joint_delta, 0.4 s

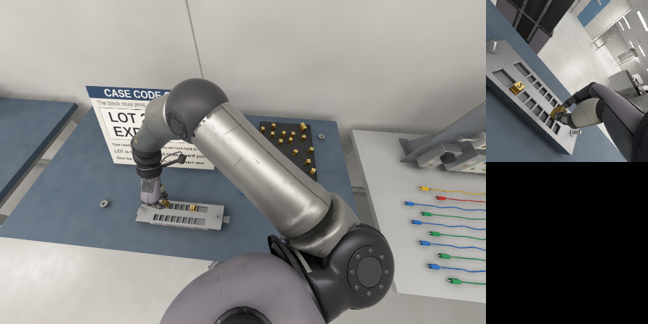R joints 119 -20 24 77 -157 62 47, 382 129 87, -1 0 -100, -86 51 1, 2, tips 13 30 105, 13 51 105, 6 37 55, -8 35 49. Torso joints 838. Base. Head -25 59. Camera 113 -28 644, 46 -21 -86, -42 -91 0

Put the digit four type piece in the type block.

R487498496493499495497498t500508498i501492498m500500500r500500500 B500500500
